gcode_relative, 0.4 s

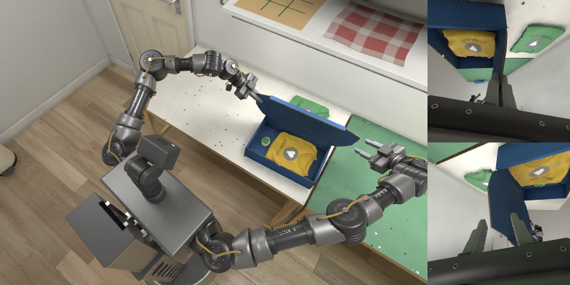R 713 -427 250, 34 78 -52, -93 22 -29, 43. L 671 23 216, 30 -73 -62, 95 18 25, 3. Base. Camera -6 -312 1060, 37 35 -86, 67 -74 -1

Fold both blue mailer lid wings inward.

T1 G91 G1 X4.4 Y8.7 Z-5.9
T2 G91 G1 X-6.0 Y-0.8 Z-1.4 A0.5 B-2.4 C0.3 S4.3
